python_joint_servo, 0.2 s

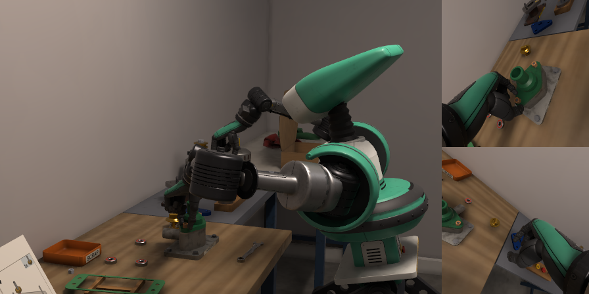R joints 122 72 -81 129 -99 87 -123, 465 -213 205, -1 1 -100, 100 1 -1, 14, tips 15 26 124, 15 67 125, 6 44 74, -10 40 66, -21 39 60. L joints 121 50 -104 123 75 -56 44, 486 56 89, 0 1 -100, -81 59 0, 15, tips 15 -26 124, 15 -68 125, 6 -44 74, -10 -40 66, -21 -39 59. Torso joints 165. Base. Camera -102 1554 575, 31 -94 -17, -95 -31 1
right.servo_j([2.125, 1.253, -1.414, 2.249, -1.728, 1.512, -2.151])
right.gripper.move(0.014)
right.move_thumb(0.015, 0.026, 0.124)
right.move_index(0.015, 0.067, 0.125)
right.move_middle(0.006, 0.044, 0.074)
right.move_ring(-0.010, 0.040, 0.066)
right.move_little(-0.021, 0.039, 0.060)
left.servo_j([2.120, 0.874, -1.810, 2.149, 1.308, -0.969, 0.760])
left.gripper.move(0.015)
left.move_thumb(0.015, -0.026, 0.124)
left.move_index(0.015, -0.068, 0.125)
left.move_middle(0.006, -0.044, 0.074)
left.move_ring(-0.010, -0.040, 0.066)
left.move_little(-0.021, -0.039, 0.059)
torso.move(0.165)
base.move(0.000, 0.000, 0.000)

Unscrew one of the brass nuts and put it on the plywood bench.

right.servo_j([2.127, 1.252, -1.413, 2.249, -1.726, 1.515, -2.151])
right.move_middle(0.006, 0.043, 0.073)
left.servo_j([2.085, 0.910, -1.787, 2.078, 1.550, -0.864, 0.278])
left.move_index(0.015, -0.067, 0.125)
left.move_middle(0.006, -0.043, 0.074)
torso.move(0.164)
